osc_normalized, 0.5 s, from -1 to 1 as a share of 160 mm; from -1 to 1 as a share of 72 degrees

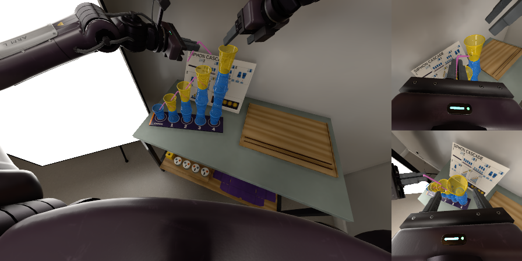R 601 -85 1242, 60 35 -72, 41 -91 -9, 77. L 631 56 1206, 58 -73 -36, -81 -52 -28, 3. Base. Camera 126 8 1419, 56 5 -83, 9 -100 0

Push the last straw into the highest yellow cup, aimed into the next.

[0.054, 0.047, -0.019, -0.067, -0.006, 0.048, -0.41, 0.043, -0.055, -0.026, 0.025, -0.032, -0.014, 0.99, 0.000, 0.000, 0.000]
